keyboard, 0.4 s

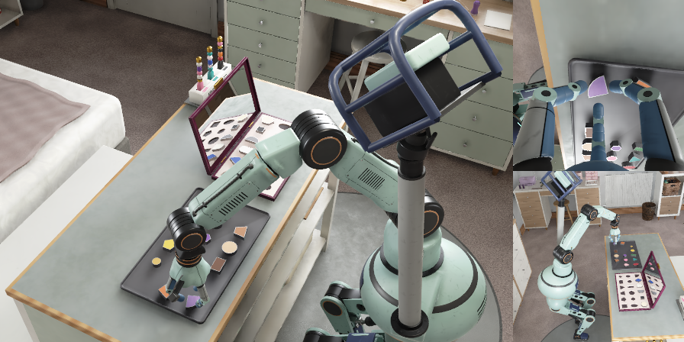R -133 1230 839, 0 100 0, -65 0 76, 38, tips 0 -27 146, 23 13 147, -23 13 146. Base. Camera 1272, 2 69 72, 100 -2 0

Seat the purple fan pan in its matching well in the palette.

> f17 e1
